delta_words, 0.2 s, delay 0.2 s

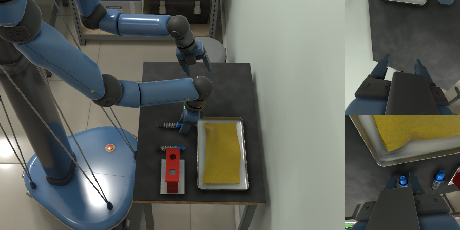R 41 1318 901, -24 97 0, -2 0 -100, 37. L 96 1215 1082, 34 94 0, -94 34 1, 70. Base. Camera 1335, 0 81 58, 100 0 0

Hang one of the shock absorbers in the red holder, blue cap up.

R down 1 close 37 L right 0 B500500500
